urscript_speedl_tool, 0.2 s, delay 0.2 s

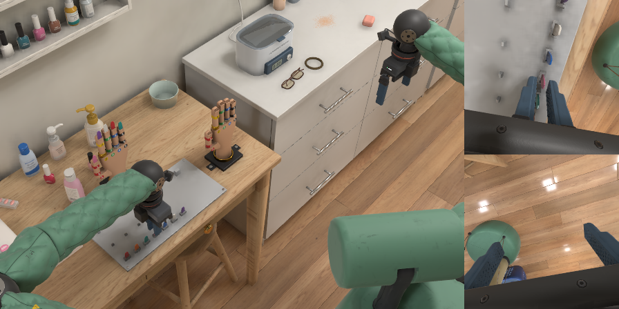R 456 1046 1207, 0 100 0, 73 0 68, 110. L -199 1276 902, 0 100 -1, 73 -1 -68, 15. Base. Camera 1313, 1 74 68, 100 -1 0

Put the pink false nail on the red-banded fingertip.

speedl(in_tool([0.000, 0.000, 0.000, 0.00, 0.00, 0.00]), a=5) # right
rq_move(0) # right
speedl(in_tool([0.001, -0.001, 0.002, 0.02, 0.01, 0.00]), a=5) # left
rq_move(220) # left
set_base([0.000, 0.000, 0.00])
